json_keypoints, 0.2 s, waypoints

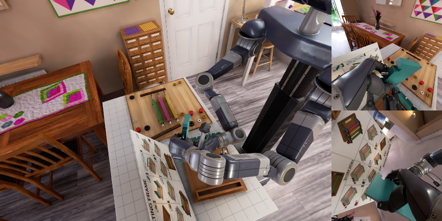R 583 112 1068, 83 -56 -4, 54 77 36, 68, tips 15 6 125, 24 90 125, 6 90 125, -10 43 56, -22 41 51. L 586 101 1123, -40 -56 -72, -84 55 4, 11, tips 16 -30 124, 29 -55 125, 8 -57 124, -10 -40 64, -21 -40 57. Base. Camera 710 421 1715, -14 -64 -76, -94 33 -10
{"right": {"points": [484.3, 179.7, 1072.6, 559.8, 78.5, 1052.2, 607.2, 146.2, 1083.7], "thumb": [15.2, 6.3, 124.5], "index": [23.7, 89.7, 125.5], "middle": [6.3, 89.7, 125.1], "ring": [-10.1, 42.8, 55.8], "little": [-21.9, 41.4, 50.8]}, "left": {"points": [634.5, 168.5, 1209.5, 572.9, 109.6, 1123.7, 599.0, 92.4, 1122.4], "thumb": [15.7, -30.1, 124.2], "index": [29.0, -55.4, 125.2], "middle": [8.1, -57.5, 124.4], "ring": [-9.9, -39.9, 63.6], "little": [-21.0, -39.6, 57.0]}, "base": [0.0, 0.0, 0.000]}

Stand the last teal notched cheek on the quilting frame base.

{"right": {"points": [483.4, 180.4, 1072.6, 562.9, 84.7, 1054.6, 602.8, 142.1, 1081.1], "thumb": [15.2, 11.3, 124.5], "index": [23.6, 87.7, 125.5], "middle": [6.3, 86.7, 125.1], "ring": [-10.1, 42.9, 55.6], "little": [-21.5, 41.3, 50.9]}, "left": {"points": [634.4, 168.0, 1210.2, 577.6, 105.9, 1124.1, 594.2, 94.9, 1123.3], "thumb": [21.7, -78.1, 96.2], "index": [18.1, -31.7, 113.5], "middle": [5.2, -37.7, 113.0], "ring": [-10.0, -40.3, 61.4], "little": [-20.6, -39.5, 55.8]}}
